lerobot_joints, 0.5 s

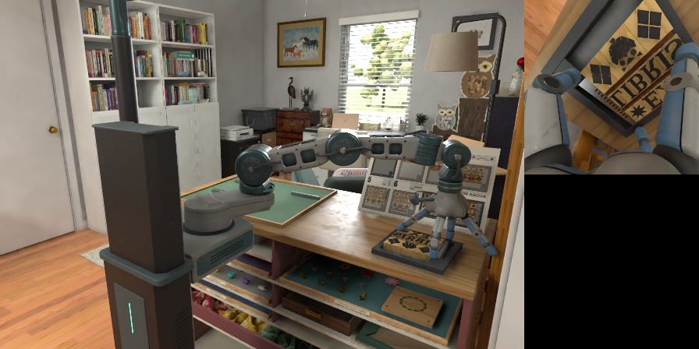R joints 25 43 68 31 1 81 -64, 416 -576 37, 0 0 -100, 100 -8 0, 137, tips 0 -79 157, 123 0 139, 0 78 158, -123 0 139. Torso joints 592. Base. Camera -655 -725 500, 78 57 -26, 59 -81 -1
{"j1.pos": 24.9, "j2.pos": 42.9, "j3.pos": 68.2, "j4.pos": 30.6, "j5.pos": 0.8, "j6.pos": 81.1, "j7.pos": -63.8, "grip.pos": 86, "thumb_x.pos": 0.0, "thumb_y.pos": -78.5, "thumb_z.pos": 157.4, "index_x.pos": 122.9, "index_y.pos": 0.0, "index_z.pos": 139.2, "middle_x.pos": 0.0, "middle_y.pos": 77.9, "middle_z.pos": 157.9, "ring_x.pos": -122.7, "ring_y.pos": 0.0, "ring_z.pos": 139.4, "t1.pos": 591.7, "forward.pos": 0.0, "left.pos": 0.0, "turn_left.pos": 0.0}

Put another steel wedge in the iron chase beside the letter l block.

{"j1.pos": 25.2, "j2.pos": 41.9, "j3.pos": 64.1, "j4.pos": 31.0, "j5.pos": 1.4, "j6.pos": 84.8, "j7.pos": -63.7, "grip.pos": 86, "thumb_x.pos": 0.0, "thumb_y.pos": -78.7, "thumb_z.pos": 157.3, "index_x.pos": 123.8, "index_y.pos": 0.0, "index_z.pos": 138.2, "middle_x.pos": 0.0, "middle_y.pos": 77.6, "middle_z.pos": 157.8, "ring_x.pos": -124.0, "ring_y.pos": 0.0, "ring_z.pos": 137.9, "t1.pos": 591.7, "forward.pos": 0.0, "left.pos": 0.0, "turn_left.pos": 0.0}
